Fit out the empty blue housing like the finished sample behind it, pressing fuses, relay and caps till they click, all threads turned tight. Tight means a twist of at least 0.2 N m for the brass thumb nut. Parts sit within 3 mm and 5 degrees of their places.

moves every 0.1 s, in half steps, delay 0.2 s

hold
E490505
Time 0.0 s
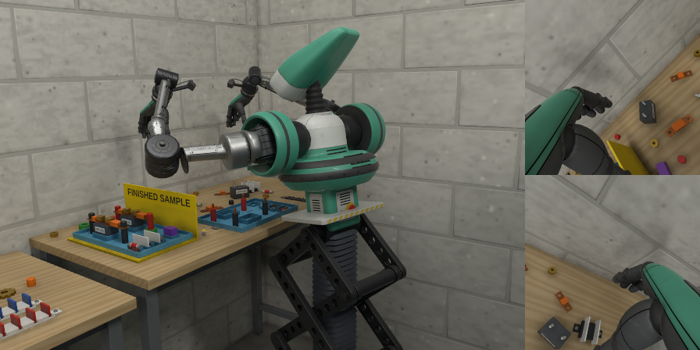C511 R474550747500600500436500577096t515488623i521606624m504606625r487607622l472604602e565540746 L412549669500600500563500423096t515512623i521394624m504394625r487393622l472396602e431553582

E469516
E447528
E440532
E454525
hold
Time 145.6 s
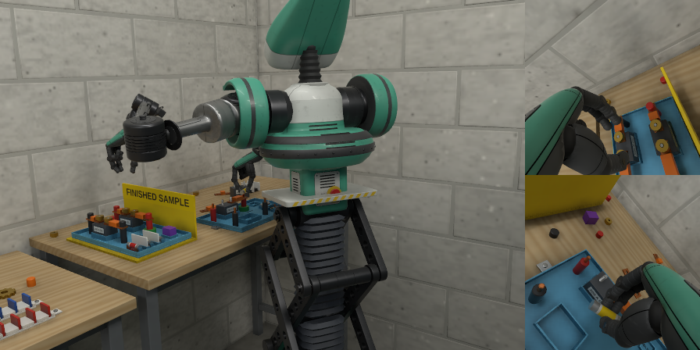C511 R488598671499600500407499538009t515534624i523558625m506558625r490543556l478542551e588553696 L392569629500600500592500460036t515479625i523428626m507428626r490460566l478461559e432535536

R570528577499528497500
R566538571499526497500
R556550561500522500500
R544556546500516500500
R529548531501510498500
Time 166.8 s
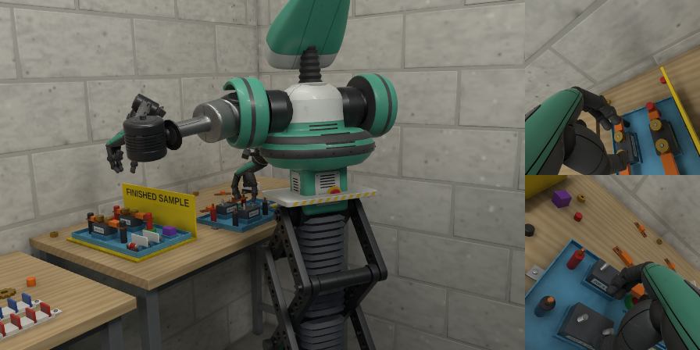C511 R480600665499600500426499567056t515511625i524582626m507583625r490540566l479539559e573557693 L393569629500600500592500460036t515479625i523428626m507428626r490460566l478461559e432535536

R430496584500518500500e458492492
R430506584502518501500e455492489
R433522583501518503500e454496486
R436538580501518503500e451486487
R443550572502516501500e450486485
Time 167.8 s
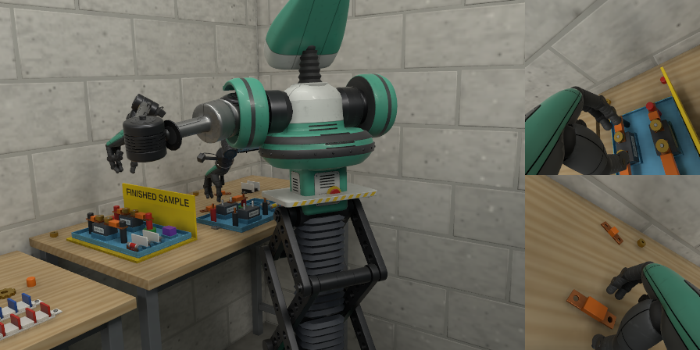C511 R451613699500600499446500584056t515511625i524582626m507583625r490540566l479539559e550553686 L392569629500600500592500460036t515479625i523428626m507428626r490460566l478461559e432535536

hold
hold
Rt500501500i500499500m500499500
R500502500t500507500i500494500m500495500
R498506499t500510500i500490500m500495500
R497510497t500505500i500495500m500495500
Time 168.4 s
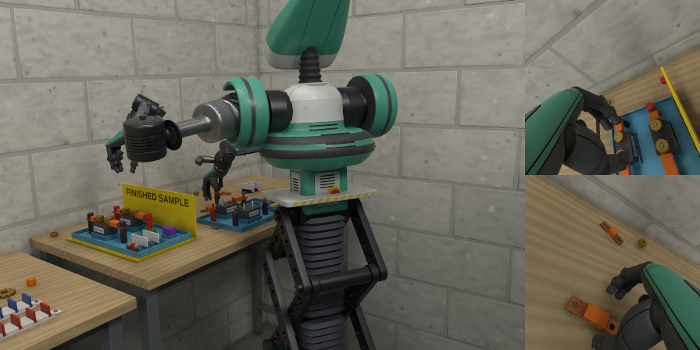C511 R450614700499600500446500584053t515513625i524581626m507581626r490540566l479539559e550554685 L392569629500600500592500460036t515479625i523428626m507428626r490460566l478461559e432535536

R497510497t500504500i500495500m500494500
R496510499t499500500m500499500
R496508499t500511498i499492499m500495499r500500499l500500499
R497510497t500502500i500500499m500498500r500500501l500500501
R498510499l500500501
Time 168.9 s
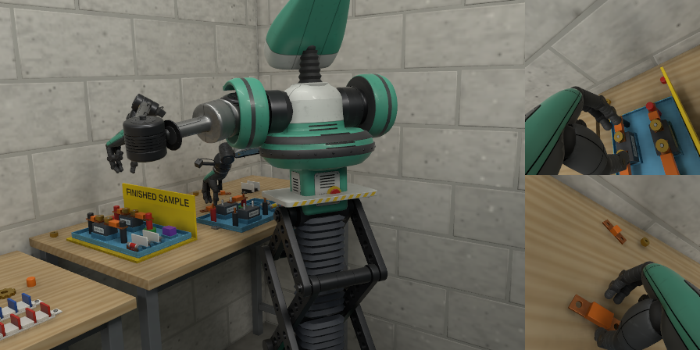C511 R449617700499600500446500584039t515519625i524572626m507575626r490540566l479539559e548555684 L392569629500600500592500460036t515479625i523428626m507428626r490460566l478461559e432535536

R500510500501500498500r500500501
R502510501
R502512501
R500512500
R500510500
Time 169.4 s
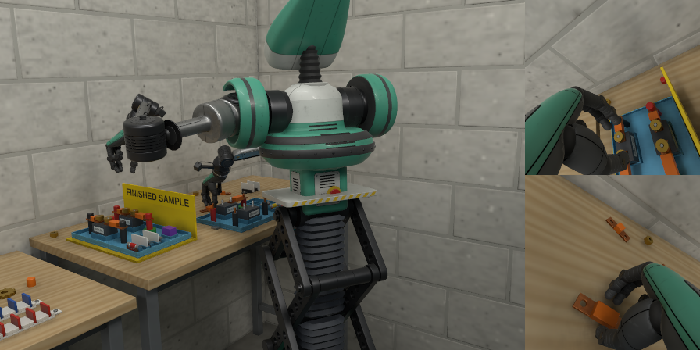C511 R449620700500600500446500584036t515521625i524573625m506573625r490540567l478539560e548556683 L392569629500600500592500460036t515479625i523428626m507428626r490460566l478461559e432535536

R500510500
hold
R500500500
hold
R500500500
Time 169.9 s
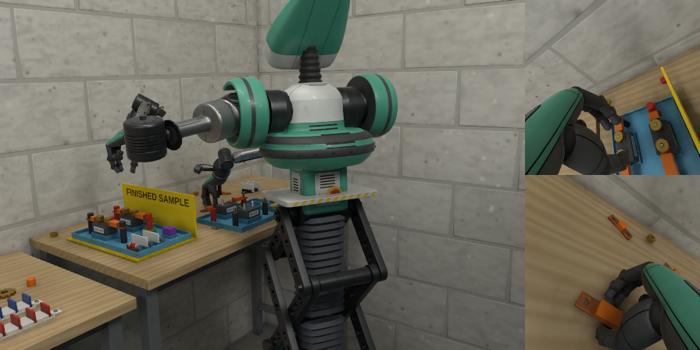C511 R449621700500600500446500584036t515521624i524573625m506573625r490540567l478539560e547556683 L393569629500600500592500460036t515479625i523428626m507428626r490460566l478461559e432535536

hold
hold
hold
Rt500506500i500497501m500495500
hold
Rt500506500i500496500m500494500
